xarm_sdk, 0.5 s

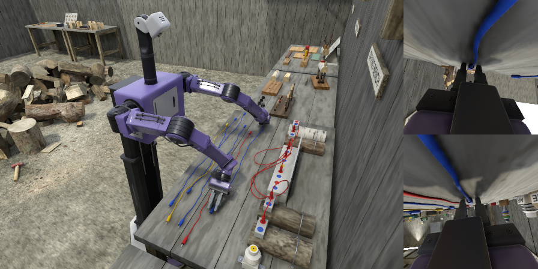R 489 -211 20, 1 -79 -61, 100 2 0, 22. L 471 656 19, -4 79 -61, -100 -5 0, 22. Base. Camera 821 -894 883, -41 74 -53, 88 47 -2
right.set_servo_cartesian([489.5, -210.8, 19.8, -179.9, 52.1, 91.2])
right.set_gripper_position(200)
left.set_servo_cartesian([471.0, 656.2, 18.8, -179.8, 52.1, -87.0])
left.set_gripper_position(200)
base.move(0.0, 0.0, 0.0)

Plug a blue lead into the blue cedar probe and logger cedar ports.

right.set_servo_cartesian([489.2, -209.9, 17.3, -180.0, 51.9, 91.2])
right.set_gripper_position(1)
left.set_servo_cartesian([471.0, 656.2, 16.3, -179.7, 51.7, -86.9])
left.set_gripper_position(0)
